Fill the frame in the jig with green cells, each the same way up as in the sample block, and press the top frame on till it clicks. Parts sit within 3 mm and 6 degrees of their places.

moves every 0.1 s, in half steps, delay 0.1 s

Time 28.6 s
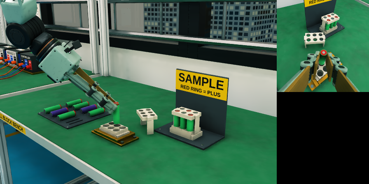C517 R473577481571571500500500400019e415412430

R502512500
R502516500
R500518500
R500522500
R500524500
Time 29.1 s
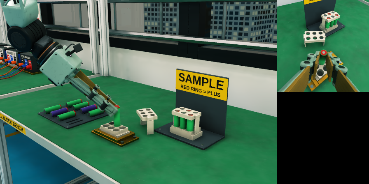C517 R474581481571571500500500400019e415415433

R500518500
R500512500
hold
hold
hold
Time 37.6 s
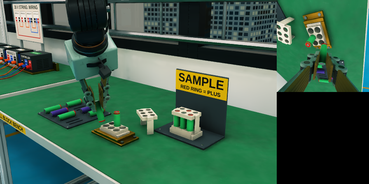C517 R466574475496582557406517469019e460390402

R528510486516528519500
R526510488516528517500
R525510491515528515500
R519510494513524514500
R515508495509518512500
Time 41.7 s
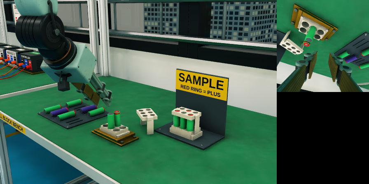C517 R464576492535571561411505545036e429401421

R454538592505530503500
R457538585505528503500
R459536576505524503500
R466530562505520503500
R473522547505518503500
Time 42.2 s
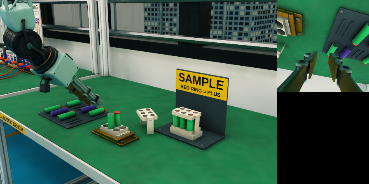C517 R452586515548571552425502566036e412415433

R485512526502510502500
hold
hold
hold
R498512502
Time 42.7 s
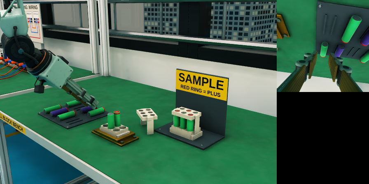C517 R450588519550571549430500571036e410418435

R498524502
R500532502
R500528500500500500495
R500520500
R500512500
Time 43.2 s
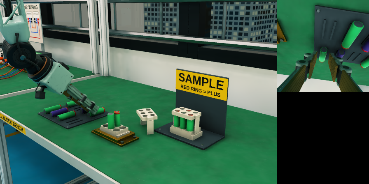C517 R450594520550571549430500571034e409424438

R500504500
hold
hold
R500500500500500500484
hold
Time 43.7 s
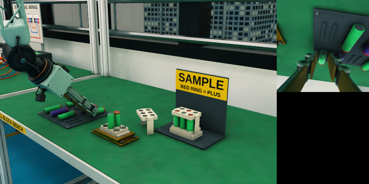C517 R450595520550571550430500571028e409424438

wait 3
R500500500500500500494
hold
hold
R500492500
R502482500500502502500
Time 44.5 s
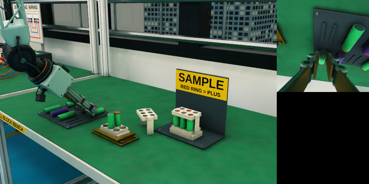C517 R450595520550571550430500571019e409424438

R507478494500504508500
R514480489499506515500
R521480483501508522500
R526480480500510527500
R532480479498512531500
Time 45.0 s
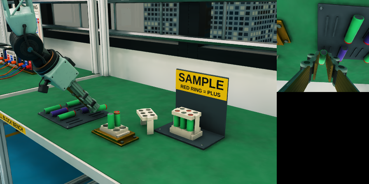C517 R454589516543577547435490576019e418414432

R536480476497512535500
R541480471498512537500
R543480470498514537500
R544482468496514538500
R546480466496514538500
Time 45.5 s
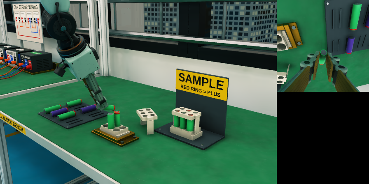C517 R464584509521589541452473583019e438403422

R545480464496514538500
R546480466493512536500
R547482463493514536500
R547482463491514537500
R545482464491514535500
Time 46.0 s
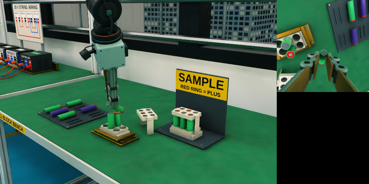C517 R477579499495594535474465590019e459399412

R543484462489514535500
R539486463489514535500
R537486463487514535500
R533490462487514534500
R529494461487514534500
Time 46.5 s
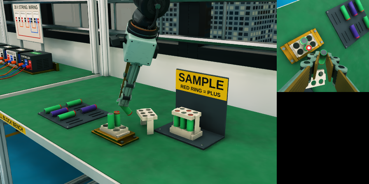C517 R487575489470592526498472596019e478402406

R525496464487514534500
R521498465487514534500
R513502465485514534500
R505506468487514534500
R497510474487512534500
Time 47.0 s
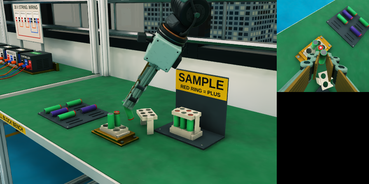C517 R491574479446582521518487598019e494411404

R492512481488510531500
R489516486489508527500
R488514490492506520500
R491508496496504511500
hold
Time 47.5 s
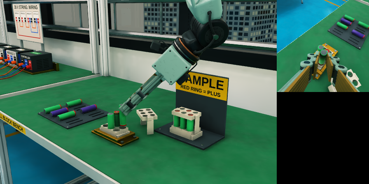C517 R489577475432571518526500596019e504421407

hold
hold
R500508500502500500500
R500514502
R500518500
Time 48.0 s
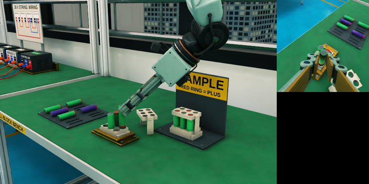C517 R489579476432571519526499596019e504422407

R500518500
R500520500
R500522500
R500518500
R500512500
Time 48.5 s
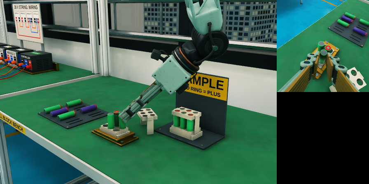C517 R489584476432570519526499596019e506426409

R500506500
hold
hold
R500502500500500498510
R500502500500500498506
hold
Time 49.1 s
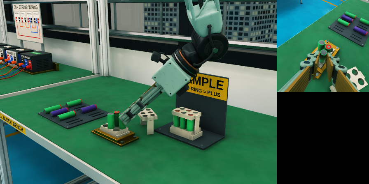C517 R489585475432571519526499596021e506427409

R500502500500500500500
hold
hold
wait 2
R508492498
R516482497
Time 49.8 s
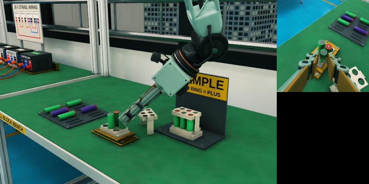C517 R489585475432571519526499596026e506426409

R519470494500498498500
R515462495499492496510
R499458506499486496500
R482460520498482498500
R462468533496478501500
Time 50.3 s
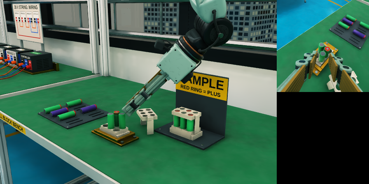C517 R491574476432572513518499598036e502421407

R450474543496474501500
R438486554498470500500
R429494560498470500500
R422502566498470500500
R419508569498470498500
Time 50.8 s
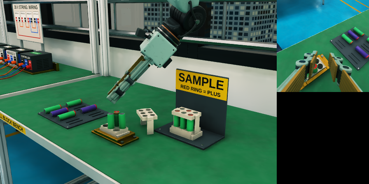C517 R474570491432573492491502600036e488428423

R417514573500468498500
R417518573500468500500
R417522573502470500500
R417526571502472500500
R417526571504472499500
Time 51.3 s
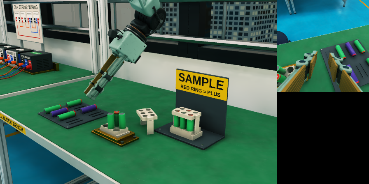C517 R452575510440575471461504592036e469448442

R417530571504474499500
R419528569506476499500
R420530566506478499500
R423528561508480498500
R429530558508480498500
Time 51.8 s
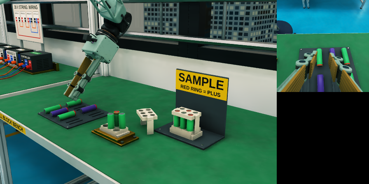C517 R430582529451578460439503580036e449472455

R437526550508484498500
R444526543508488498500
R454518532506490501500
R465516526506492501500
R481512514
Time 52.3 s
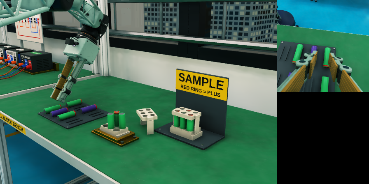C517 R416587539459581458429501571036e437491461

hold
R502502502
hold
R500502502
R499512504
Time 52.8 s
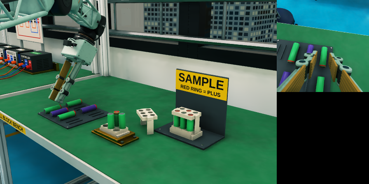C517 R416588540459581458429500571036e437492461

R497522507500502500500
R497530505
R500528500500500502495
R500520500
R500512500
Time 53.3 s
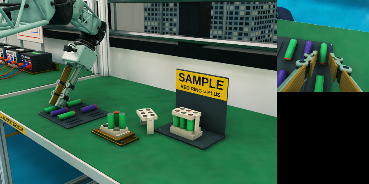C517 R415594541458581458430500571031e437499461

hold
hold
R500500502
R500500502500502500484
hold
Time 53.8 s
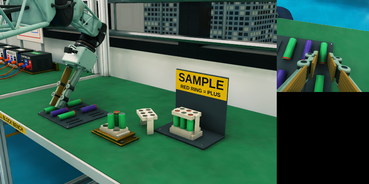C517 R415595541458581459430500571022e437499462

R502500500
hold
hold
R500500500500498498494
hold
R500500498500500500500
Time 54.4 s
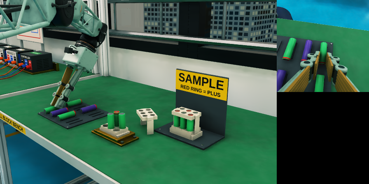C517 R415595541458581459430500571019e437500462

hold
hold
R500492502
R500482500500500498500
R505476497500502492500
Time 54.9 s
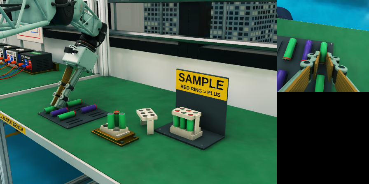C517 R415594541458581459430500572019e437497461

R511472494501506485500
R516468490501510477500
R519468486500512471500
R524466480501512467500
R528468476504512462500
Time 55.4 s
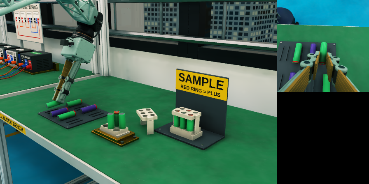C517 R419587538469587462438512578019e434472458

R531468471506514462500
R532472467506514462500
R537474461506514462500
R536478458506514462500
R539480453506512462500
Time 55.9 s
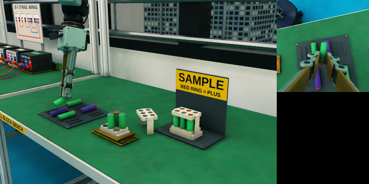C517 R428580528493595470457524587019e426442448

R539484451506512462500
R541484450507514464500
R542486448507514464500
R542488448507514464500
R542490448506514462500
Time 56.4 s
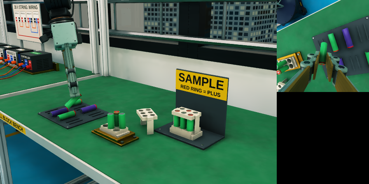C517 R440576515521595477478527593019e420424438

R542492448506514462500
R540494448509514463500
R540496447509516463500
R540498448509516463500
R539500453507516464500
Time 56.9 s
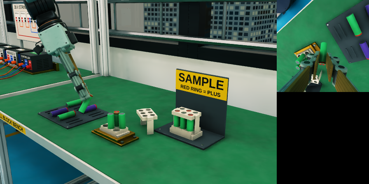C517 R451574500547586481500522598019e413416434

R537502455507516464500
R534504456509516463500
R530506459511514463500
R527510466509514465500
R522514471508512470500
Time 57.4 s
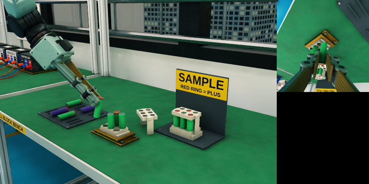C517 R461575488569570481518509598019e407421436

R517518476507510476500
R512516481506508480500
hold
R502504498499502496500
hold
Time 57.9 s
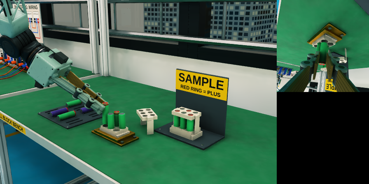C517 R464579483578559479526500597019e404428440

hold
R500506500502500500500
R500512500
R500516500
R500518502
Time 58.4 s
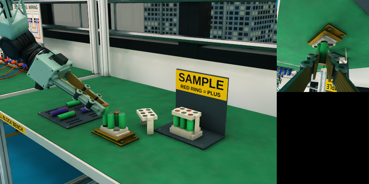C517 R464580483578559479527499596019e404430441

R500522502
R500524500
R500518500
R500512500
hold
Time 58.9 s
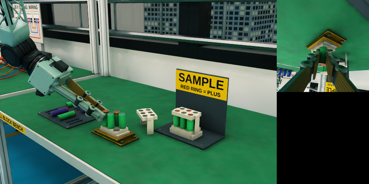C517 R464586483578558479526499596019e404434444

R500502500
hold
hold
R500500500500500500510
R500500500500500500506
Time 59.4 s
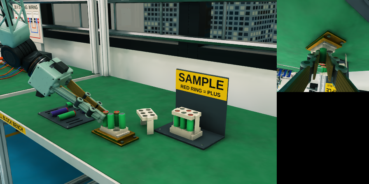C517 R464586483578559479526499596020e404434444

hold
hold
hold
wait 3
R492494502
R481488506500498500500
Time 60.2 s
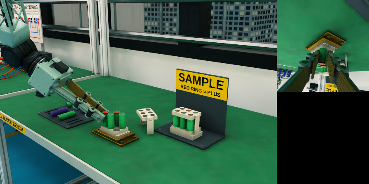C517 R464586483578559479526499596026e403433443

R465488518500490502500
R453492530498480502510
R449492548497470505500
R451496566499464506500
R451498576499462506500
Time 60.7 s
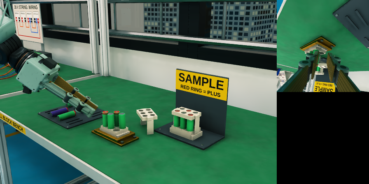C517 R452583494579561495506501600036e395430440

R448502583499462506500
R447504589502462508500
R446504593502460508500
R449506595502460508500
R449508595502460508500
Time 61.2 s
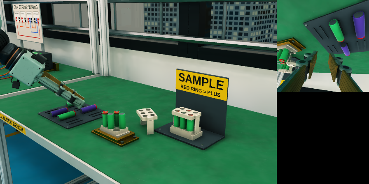C517 R438584518573565520472502596036e389430439

R452508592502458508500
R453508586502458508500
R458508581502458508500
R463508573502460508500
R469510558500466508500
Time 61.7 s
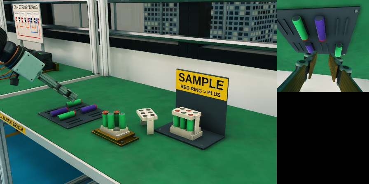C517 R425586541559569542440502580036e389431440

R479510543499472506500
R491506524501482504500
hold
hold
R500502500
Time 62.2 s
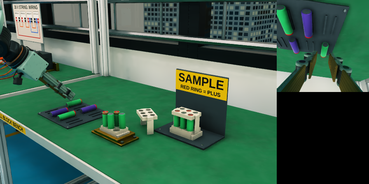C517 R422588546551571549430500572036e391430440

hold
hold
R501512504
R500524508
R499532506
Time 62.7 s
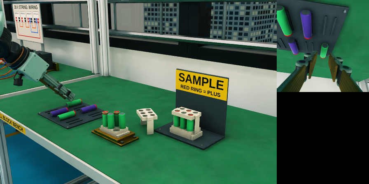C517 R422591547551571549430500572036e391433441

R500528502500498500495
R500520500
R500512500
R500504498
hold
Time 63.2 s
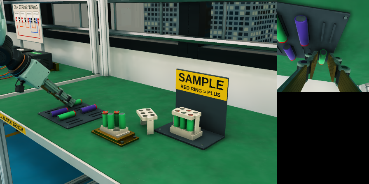C517 R422595548550571550430500571031e391436443

R500500500
R500500500500500500484
R500500500
hold
hold
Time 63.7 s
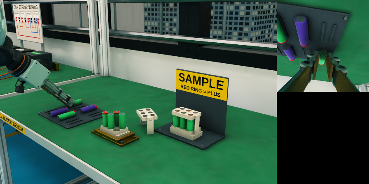C517 R422595548550571550429500571020e391436443

hold
R500500500500502500494
hold
R500500500500500500500
hold
R500498500
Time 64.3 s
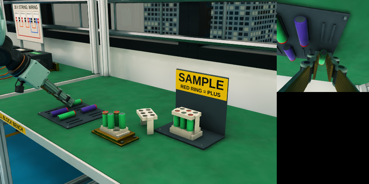C517 R422595548550571550430500571019e391436443

R500490500
R500482500
R505478493494498499500
R512478487487498499500
R517478482481498498500
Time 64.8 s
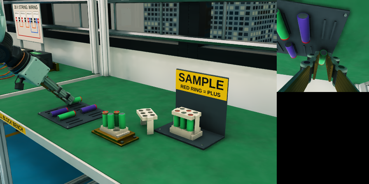C517 R423592547550572548429503570019e392432441

R520476477477498499500
R522476471475500499500
R526478468475500499500
R529480465474500502500
R532480460472500502500
